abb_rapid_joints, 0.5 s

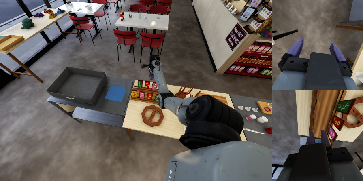R joints 18 28 55 67 0 -100 87, 331 -736 253, 0 0 -100, -56 83 0, 24. L joints -27 16 -20 135 -4 -95 29, 276 168 249, 18 0 -98, 0 -100 0, 94. Torso joints 657. Base. Head -66 55. Camera 189 -66 980, 23 -52 -82, -91 -41 0
T_ROB_R: MoveAbsJ [18.0,27.5,54.8,67.3,0.0,-99.8,86.8], vmax, fine, tool0;
T_ROB_R: g_MoveTo 24.5;
T_ROB_L: MoveAbsJ [-26.5,15.7,-20.1,135.1,-3.9,-95.4,29.2], vmax, fine, tool0;
T_ROB_L: g_MoveTo 94.0;
Set_torso [657.4];
Set_base [0.0,0.0,0.0];
Set_head [-65.9,54.9];

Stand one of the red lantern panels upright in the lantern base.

T_ROB_R: MoveAbsJ [24.8,32.1,49.6,47.3,8.7,-87.0,98.2], vmax, fine, tool0;
Set_base [0.1,0.0,0.0];
